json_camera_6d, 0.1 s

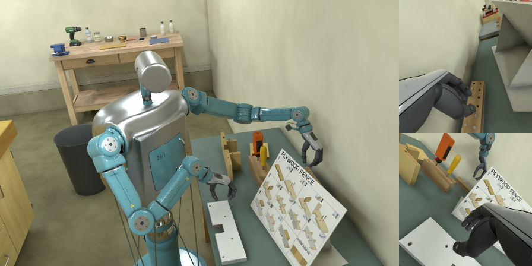R 98 265 1470, 13 87 48, 97 -20 11, 40, tips 15 19 124, 21 74 125, 4 75 126. L 491 131 1585, -14 91 38, -74 -36 58, 19, tips 15 -30 124, 24 -64 126, 6 -64 125. Base. Camera 1055, -8 -88 -47
{"right": {"position": [0.098, 0.265, 1.470], "rotation": [-0.192, -0.456, 0.869, 0.973, -0.203, 0.109], "gripper": 0.040, "thumb": [0.015, 0.019, 0.124], "index": [0.021, 0.074, 0.125], "middle": [0.004, 0.075, 0.126]}, "left": {"position": [0.491, 0.131, 1.585], "rotation": [-0.662, 0.201, -0.722, -0.736, -0.356, 0.576], "gripper": 0.019, "thumb": [0.015, -0.030, 0.124], "index": [0.024, -0.064, 0.126], "middle": [0.006, -0.064, 0.125]}, "base": [0.000, 0.000, 0.000]}

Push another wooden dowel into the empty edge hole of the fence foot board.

{"right": {"position": [0.098, 0.265, 1.470], "rotation": [-0.193, -0.457, 0.868, 0.973, -0.204, 0.109], "gripper": 0.041, "thumb": [0.015, 0.019, 0.124], "index": [0.021, 0.074, 0.125], "middle": [0.004, 0.075, 0.125]}, "left": {"position": [0.519, 0.177, 1.565], "rotation": [-0.671, 0.291, -0.682, -0.740, -0.312, 0.595], "gripper": 0.019, "thumb": [0.015, -0.030, 0.125], "index": [0.024, -0.064, 0.126], "middle": [0.006, -0.064, 0.126]}, "base": [0.000, 0.000, 0.000]}
